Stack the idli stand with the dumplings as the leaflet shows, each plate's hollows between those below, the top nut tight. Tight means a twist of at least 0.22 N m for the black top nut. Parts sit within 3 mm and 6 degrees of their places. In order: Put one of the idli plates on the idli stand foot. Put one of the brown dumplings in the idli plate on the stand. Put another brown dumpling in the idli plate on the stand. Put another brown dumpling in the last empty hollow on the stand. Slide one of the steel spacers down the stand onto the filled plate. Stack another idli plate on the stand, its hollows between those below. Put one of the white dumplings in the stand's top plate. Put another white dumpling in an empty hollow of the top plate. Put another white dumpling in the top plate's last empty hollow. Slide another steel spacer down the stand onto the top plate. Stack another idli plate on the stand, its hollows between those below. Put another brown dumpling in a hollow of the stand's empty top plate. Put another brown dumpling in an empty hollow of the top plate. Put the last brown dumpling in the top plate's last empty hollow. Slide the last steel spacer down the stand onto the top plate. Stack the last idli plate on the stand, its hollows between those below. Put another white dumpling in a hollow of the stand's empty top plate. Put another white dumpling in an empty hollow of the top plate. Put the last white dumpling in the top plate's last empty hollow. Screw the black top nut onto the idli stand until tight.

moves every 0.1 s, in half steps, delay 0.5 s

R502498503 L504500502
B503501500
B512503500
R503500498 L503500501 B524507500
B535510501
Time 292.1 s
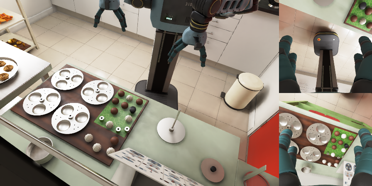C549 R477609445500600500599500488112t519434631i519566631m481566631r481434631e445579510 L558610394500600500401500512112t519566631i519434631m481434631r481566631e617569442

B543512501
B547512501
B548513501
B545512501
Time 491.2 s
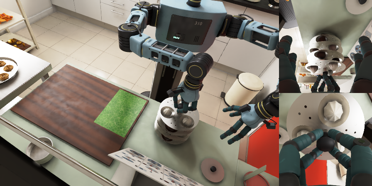C549 R557644358500600500475500597007t519489629i519512630m481513629r481488630e500600409 L602647341465593514463500407112t519566631i519434631m481434631r481566631e659590400

R501498502502644499500t499505498i500490496m500491496r500510496
R501498502500644500500t500502499i500495498m500495498r500505498
R501498502500644500500t500501500i500501500m500501500r500501500
R501498502500618500500t500498500i500502500m500502500r500498500
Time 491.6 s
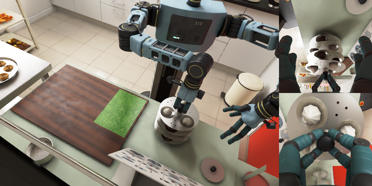C549 R557645358500600499560501580007t519489630i519512630m481513630r481488630e500600409 L602647341465593514463500407112t519566631i519434631m481434631r481566631e659590400

R501498502500570500500t500496500i500504500m500504500r500496500
Rt500491500i500509500m500508500r500492500
R499498503t499490501i500511501m500510501r500491500
Rt499490501i500508501m500506501r500491500
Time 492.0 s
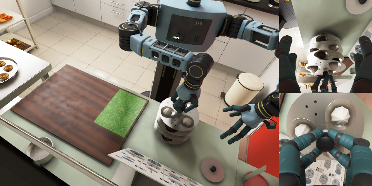C549 R557645358500600500600500504008t519488630i519512630m481513630r481487630e500599409 L602647341465593514463500407112t519566631i519434631m481434631r481566631e658590400

R498498504499500498500t499496501i500504501r500495501
Rr500499501
Rt500502500
hold
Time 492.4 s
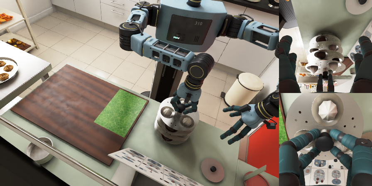C549 R557644358500600500593500463019t519482630i519517630m481518630r481482630e501599409 L602647341465593514463500407112t519566631i519434631m481434631r481566631e659590400

R497498502500474500500t500501500r500501500
R497500502500426500500
R497500502500384500500
R499500503500364500500
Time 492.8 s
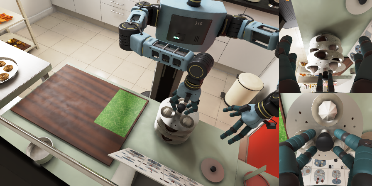C549 R557644358500600500593500463031t518476631i519523631m481523631r481476631e500599409 L602647341465593514463500407112t519566631i519434631m481434631r481566631e659590400

R499498503498358501500
R499498503498356501500
R499500503500356500500
R499500503500356500500
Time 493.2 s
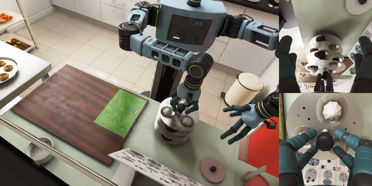C549 R557644358500600500599500488030t518477631i519523631m481523631r481477631e500599409 L602647341465593514463500407112t519566631i519434631m481434631r481566631e659590400

R499500503500356500500
R498498504500356500500
R498498504500356500500
R498498504499356498500
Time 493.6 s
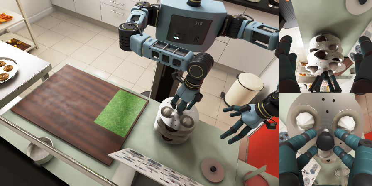C549 R557644358500600500572500569030t518477631i519523631m481523631r481477631e500600409 L602647341465593514463500407112t519566631i519434631m481434631r481566631e659590400

R498500501499356498500
R498500501499356498500
R498498501498358501500
R499498503497358499500
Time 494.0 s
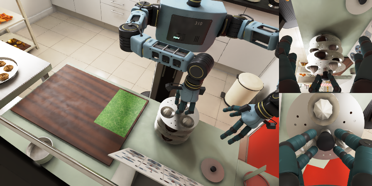C549 R557644358500600500492500600030t518477631i519523631m481523631r481477631e501600409 L602647341465593514463500407112t519566631i519434631m481434631r481566631e659590400

R499498503499356498500
R498500504500356500500
R498500504500356500500
R498498504500356500500
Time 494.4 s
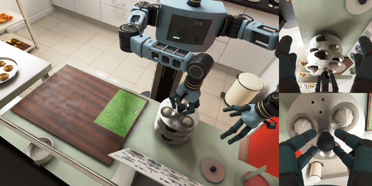C549 R557645358500600500417500556030t518477631i519523631m481523631r481477631e501601409 L602647341465593514463500407112t519566631i519434631m481434631r481566631e659590400

R499498503500356500500
R499498503500356500500
R499500503500356500500t500505500i500495500m500496500r500506500
R498500501500356500500
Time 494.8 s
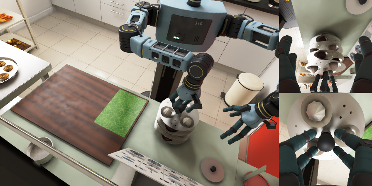C549 R557644358500600500404500471030t518477631i519523631m481523631r481477631e501601409 L602647341465593514463500407112t519566631i519434631m481434631r481566631e659590400

R498500501500356500500t500505500m500496500
R498498504500358500500t500505500i500495500m500496500r500506500
R498498504500384500500t500504500i500495500m500496500
Rm500496500
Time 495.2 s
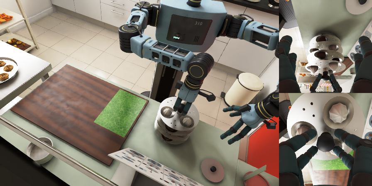C549 R557644358500600500462500407030t518477631i519523631m481523631r481477631e501601409 L602647341465593514463500407112t519566631i519434631m481434631r481566631e659590400

R498500501500500500500i500498499m500498499r500504498
R498500501500566500500t500505498i500493497m500493497r500510496
R499500503500612500500t500509496i500488494m500488495r500515493
R499498503500636500500i500488495m500488495r500514494
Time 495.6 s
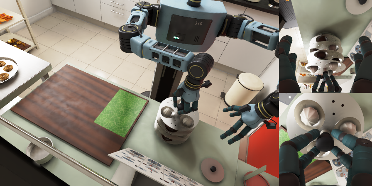C549 R557644358500600500548500412018t518484631i519517631m481518631r481483631e501601409 L602647341465593514463500407112t519566631i519434631m481434631r481566631e659590400

R501498502499642498500t500509496
R501498502499644498500i500488496m500489496r500513495
R499496503499644498500r500513494
R499496503500644500500i500489495
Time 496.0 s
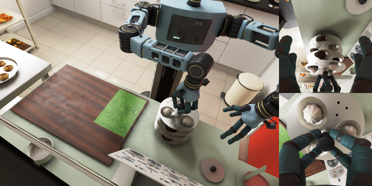C549 R557645358500600500542500409012t518486631i519514630m481515630r481487631e501601409 L602647341465593514463500407112t519566631i519434631m481434631r481566631e658590400

R499498503500644500500r500513494
R499498503500644500500
R499496503500644500500
R499496503500644500500
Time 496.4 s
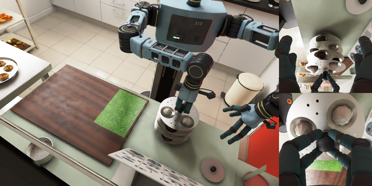C549 R557645358500600500458500409008t519488630i519512630m481513629r481488630e500601409 L602647341465593514463500407112t519566631i519434631m481434631r481566631e658590400

R499496503500644500500
R499498503500644500500
R499498503500644500500
R499496503500644500500
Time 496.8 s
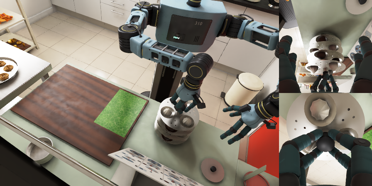C549 R557645358500600500403500476008t519488629i519512629m481513629r481488630e500601409 L602647341465593514463500407112t519566631i519434631m481434631r481566631e659590400

R499496503500644500500
R499496503500644500500
R499498503500644500500
R501498502500644500500
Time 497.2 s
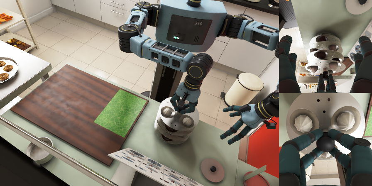C549 R557645358500600500420500560008t519488629i519512629m481513629r481488630e500601409 L602647341465593514463500407112t519566631i519434631m481434631r481566631e659590401

R501496502500644500500
R501496502500644500500
R499498503500644500500
R499498503500644500500e504490499
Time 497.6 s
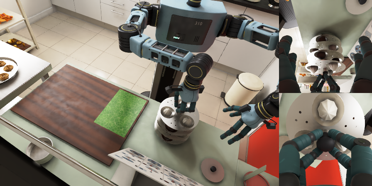C549 R557645358500600500497500600008t519488629i519512629m481513629r481488630e500601409 L602647341465593514463500407112t519566631i519434631m481434631r481566631e659590401

R499496503500644500500t500505498i500491496m500491496r500511495
R501496502502644499500t500499500i500499499m500499499r500502498
R501496502502618499500t500492501i500508501m500507501r500493501
R499496503500570500500t499490502i500511502m500510502r500489501
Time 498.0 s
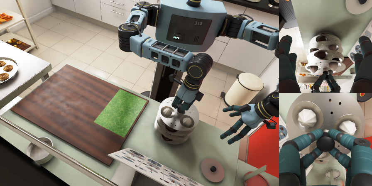C549 R557645358500600500576500565008t519488629i519512629m481513629r481488630e500600409 L602647341465593514463500407112t519566631i519434631m481434631r481566631e659590401

R499498503500528500500t499490501i500512502m500511502r500489501
Ri500507501m500507501r500491501
Rt500498500i500503500m500503500r500497500
R497500502500500500500
